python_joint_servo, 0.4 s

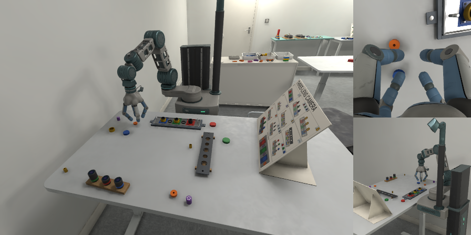R joints 91 -74 14 108 -1 59 -52, 402 -267 78, 0 1 -100, 81 59 0, 46, tips 0 -33 158, 33 0 158, 0 32 157, -33 0 157. Torso joints 580. Base. Camera 1165 189 568, -82 -23 -52, -23 97 -7
arm.servo_j([1.583, -1.294, 0.239, 1.881, -0.009, 1.025, -0.913])
arm.gripper.move(0.046)
arm.move_thumb(0.000, -0.033, 0.158)
arm.move_index(0.033, 0.000, 0.158)
arm.move_middle(0.000, 0.032, 0.157)
arm.move_ring(-0.033, 0.000, 0.157)
torso.move(0.580)
base.move(0.000, 0.000, 0.000)

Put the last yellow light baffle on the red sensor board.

arm.servo_j([1.528, -1.049, 0.440, 1.626, -0.001, 1.074, -1.207])
arm.move_index(0.032, 0.000, 0.158)
arm.move_ring(-0.032, 0.000, 0.157)
